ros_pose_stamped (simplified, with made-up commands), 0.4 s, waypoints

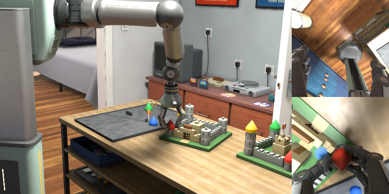R 208 -583 64, -2 -2 -100, -28 96 -1, 36, tips 0 -25 144, 23 17 146, 0 28 147, -23 16 146. L 499 253 424, 0 0 -100, 0 -100 0, 126, tips 0 76 145, 23 -74 147, 0 -74 147, -23 -74 147. Base. Camera -1348 -641 613, 96 10 -26, 11 -99 1
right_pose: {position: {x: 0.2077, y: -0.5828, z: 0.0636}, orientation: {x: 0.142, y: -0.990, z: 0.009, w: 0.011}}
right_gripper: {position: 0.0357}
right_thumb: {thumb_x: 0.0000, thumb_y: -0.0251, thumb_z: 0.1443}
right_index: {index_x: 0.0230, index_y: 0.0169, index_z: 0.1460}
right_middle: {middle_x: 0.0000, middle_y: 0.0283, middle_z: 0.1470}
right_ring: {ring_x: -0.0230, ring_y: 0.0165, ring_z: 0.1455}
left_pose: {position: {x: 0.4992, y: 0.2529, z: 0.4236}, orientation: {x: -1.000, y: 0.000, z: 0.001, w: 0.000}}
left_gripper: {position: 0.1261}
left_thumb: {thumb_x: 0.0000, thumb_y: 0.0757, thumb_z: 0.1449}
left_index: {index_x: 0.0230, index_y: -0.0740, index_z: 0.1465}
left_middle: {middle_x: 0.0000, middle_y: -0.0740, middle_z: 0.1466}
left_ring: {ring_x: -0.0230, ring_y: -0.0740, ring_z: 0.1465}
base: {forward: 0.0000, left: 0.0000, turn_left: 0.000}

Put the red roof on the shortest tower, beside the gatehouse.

right_pose: {position: {x: 0.2084, y: -0.5828, z: 0.0647}, orientation: {x: 0.142, y: -0.990, z: 0.009, w: 0.011}}
right_gripper: {position: 0.0405}
right_thumb: {thumb_x: 0.0000, thumb_y: -0.0279, thumb_z: 0.1446}
right_index: {index_x: 0.0230, index_y: 0.0200, index_z: 0.1460}
right_middle: {middle_x: 0.0000, middle_y: 0.0319, middle_z: 0.1471}
right_ring: {ring_x: -0.0230, ring_y: 0.0194, ring_z: 0.1455}
left_pose: {position: {x: 0.4994, y: 0.2522, z: 0.4239}, orientation: {x: -1.000, y: -0.001, z: 0.000, w: 0.000}}
base: {forward: 0.0001, left: 0.0001, turn_left: 0.000}
